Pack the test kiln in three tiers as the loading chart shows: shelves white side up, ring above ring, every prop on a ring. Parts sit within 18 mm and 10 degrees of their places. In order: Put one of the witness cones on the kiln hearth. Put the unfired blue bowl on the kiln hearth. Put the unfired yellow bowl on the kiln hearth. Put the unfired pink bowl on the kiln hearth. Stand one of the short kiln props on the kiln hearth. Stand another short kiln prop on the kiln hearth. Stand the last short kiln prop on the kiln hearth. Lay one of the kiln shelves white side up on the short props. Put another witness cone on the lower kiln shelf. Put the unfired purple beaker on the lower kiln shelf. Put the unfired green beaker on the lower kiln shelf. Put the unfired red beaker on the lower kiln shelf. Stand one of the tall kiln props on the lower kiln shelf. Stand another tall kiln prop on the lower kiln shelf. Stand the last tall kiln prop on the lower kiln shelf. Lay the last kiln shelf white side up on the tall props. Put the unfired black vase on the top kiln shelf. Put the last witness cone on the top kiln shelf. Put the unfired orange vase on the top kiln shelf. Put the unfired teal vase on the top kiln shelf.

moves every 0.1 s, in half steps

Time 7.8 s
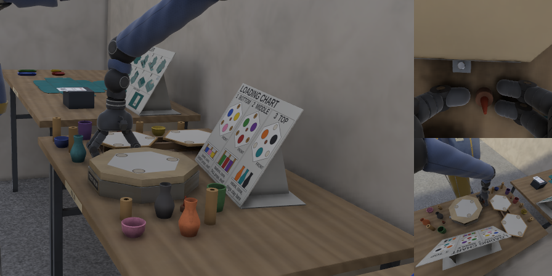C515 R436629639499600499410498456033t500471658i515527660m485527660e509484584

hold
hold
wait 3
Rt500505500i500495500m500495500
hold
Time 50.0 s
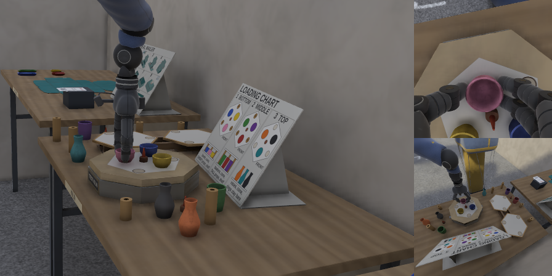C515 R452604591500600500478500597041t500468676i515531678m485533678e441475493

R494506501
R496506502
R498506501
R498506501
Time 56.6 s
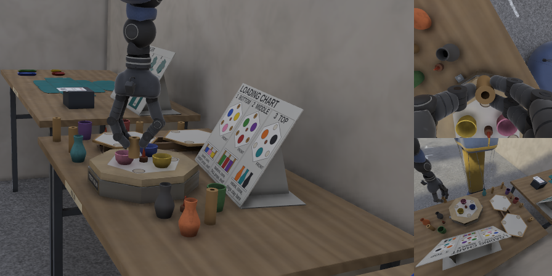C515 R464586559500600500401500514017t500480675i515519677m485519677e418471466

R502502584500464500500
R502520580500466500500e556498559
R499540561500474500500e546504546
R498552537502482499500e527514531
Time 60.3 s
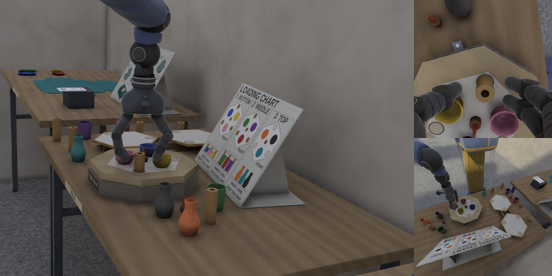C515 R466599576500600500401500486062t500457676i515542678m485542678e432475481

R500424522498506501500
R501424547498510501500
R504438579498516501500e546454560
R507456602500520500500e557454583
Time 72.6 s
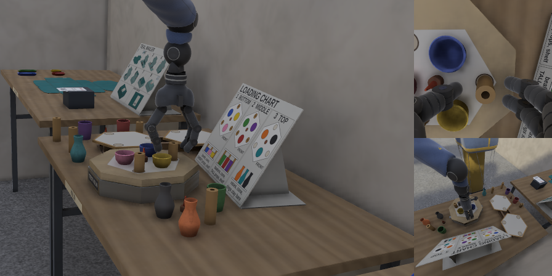C515 R484602607500600501592500539062t500457676i515541677m485541678e452471513

hold
hold
R496468502t500499501
R496440504499498498500
R490422521499494498500
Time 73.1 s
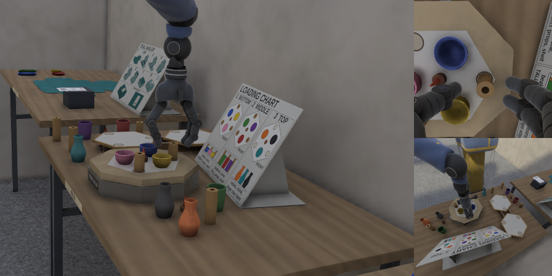C515 R484596608501600501592499540063t500456677i515542678m485542678e451469512

R482426545498488501500e510464524
R475440575498482501500e522468558
R470456596498478501500e528476573
R467470608500474500500e530486590
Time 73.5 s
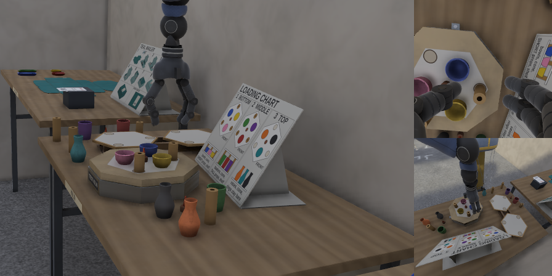C515 R479584621501600500586499550064t500456677i515542678m485542678e455462522

R465482609500470500500e528492596
R466488611500468500500e526496601
R466494611500466500500e523500600
R465500609500464500500e519500605
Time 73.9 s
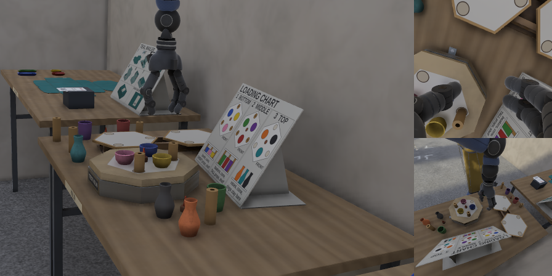C515 R473581644501600500573500568064t500456677i515542678m485542678e461460543

R464502612500462500500e515502606
R464504612501462502500e511502606
R464504612503462501500
R465508609502462499500
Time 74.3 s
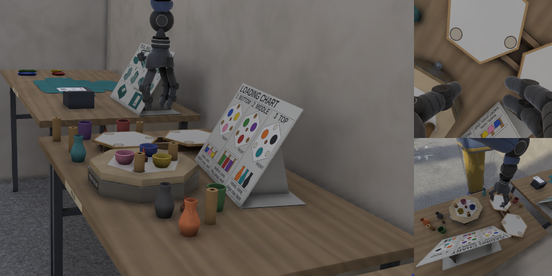C515 R466583667500600500551500586064t500456677i515542678m485542678e463459566

R466510607502460499500e498508604
R464512607502460499500e492506614
R465512609502462499500e488508614
R464514610502462499500e484512611
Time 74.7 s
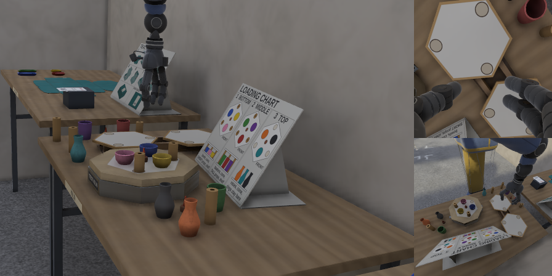C515 R459586690500600500525500597064t500456677i515542678m485542678e462460590

R464514607502464499500e480510606
R463516608502466499500
R463518608502468499500
R463522608501468497500
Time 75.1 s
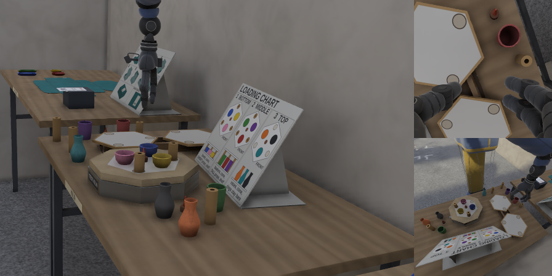C515 R452590713500600500499500600064t500456677i515542678m485542678e457462613

R464530603501472497500e462522607
R465540591502476499500
R470550578502480499500
R480560548502486499500
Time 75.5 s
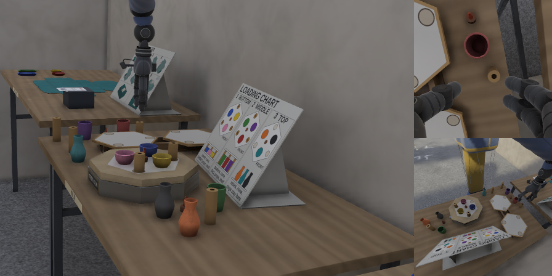C515 R445598732500600500481500598064t500456677i515542678m485542678e449468633

R489558523502492499500
R498536505
R499512498
R497498499
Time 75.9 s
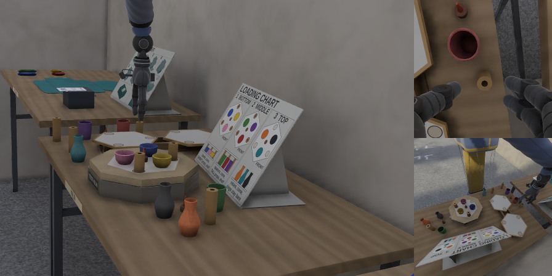C515 R444607736500600500477500597064t500456677i515542678m485542678e447474637

hold
R498500501t500505500i500495500m500496500
R499518503t500513500i500488500m500488500e495514512
R499536503i500488500e492526515
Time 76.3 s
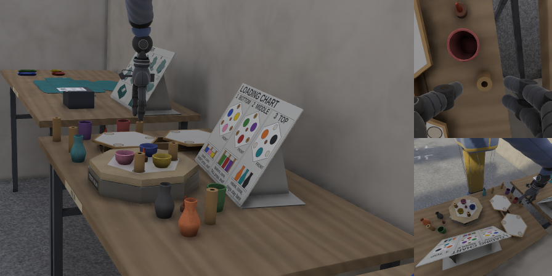C515 R444607736500600500477500597059t500458677i515540678m485540678e446475637

R496542502t500513500i500487500m500488500e492532515
R496540502t500513500i500487500m500488500
R496530502t500512500i500488500m500488500
R498516501t500506499i500494499m500494500
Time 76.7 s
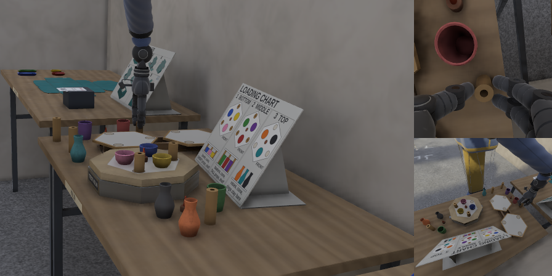C515 R444617736500600500478500597023t500477677i515522679m485523678e445480639

R497506499t500504500i500495500m500495500
R497502499t500504498i500497499m500499499
Rt500508497i500494498m500495498
R498502501t500512495i500491496m500492497
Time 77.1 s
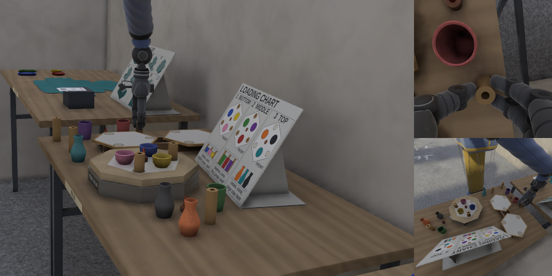C515 R444618736500600500478500597019t500479677i515520678m485521678e445481639

Rm500491497
hold
Rt500511496
Rm500492498
R498494501
R497470499
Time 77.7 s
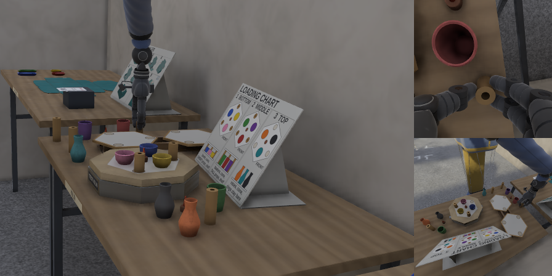C515 R444618736500600500478500597017t500480676i515519678m485520677e445481639

R498444492
R503428470e520450468
R506426441498498501500
R510436417498494501500
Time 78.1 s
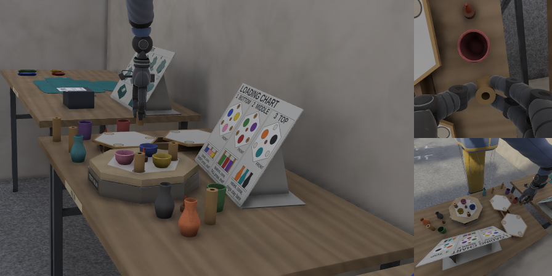C515 R445605730500600500477500597017t500480676i515519678m485520678e450471631

R510450401498490501500
R511460394500484500500e534458407
R509466393498480501500
R507468394498478501500
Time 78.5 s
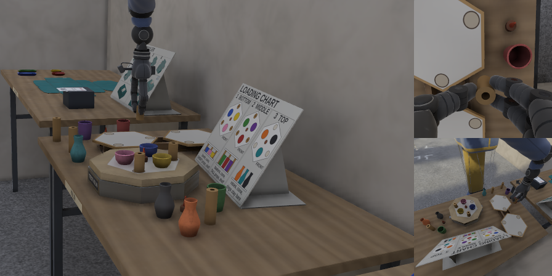C515 R447597711501600501469500595017t500480676i515519678m485520678e457462611

R506470392498476501500
R505474390498476501500e519470403
R502476389498474501500e513464402
R502474392498472501500e509466402
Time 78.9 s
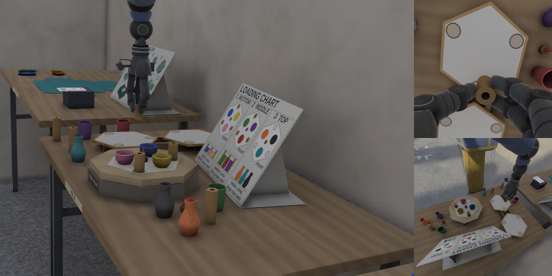C515 R449591685501600501451500587017t500480676i515519678m485520678e461454590

R501478390498472501500e505474403
R502476392498472501500e502474398
R501478390498472501500e498478398
R498480389498474501500e493482398
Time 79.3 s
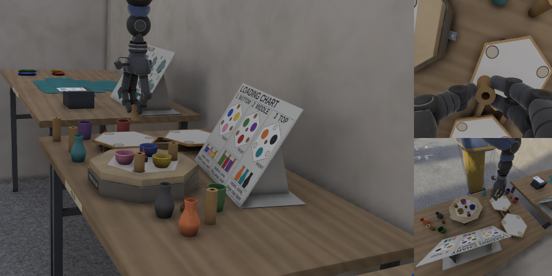C515 R450587662501600501434500575017t500480676i515519678m485520678e462448567

R497482392498474501500e490484395
R496486390498476501500e486488393
R496488390498478501500e482492393
R493492389498480501500e478496390
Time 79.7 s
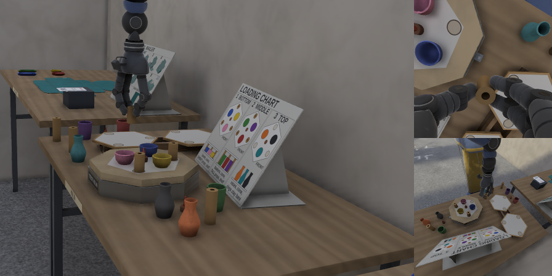C515 R450584638501600501421500562017t500480676i515519678m485520678e459444544

R492500390498482501500e475510387
R492512394498486501500e474550377
R493526401498490501500e471586371
R495542424e477580411
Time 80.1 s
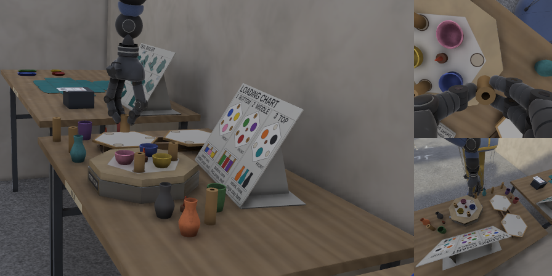C515 R449587616500600501415500553017t500480676i515519678m485520678e453453519

R495554451
R497552481
R497542495
R496524502
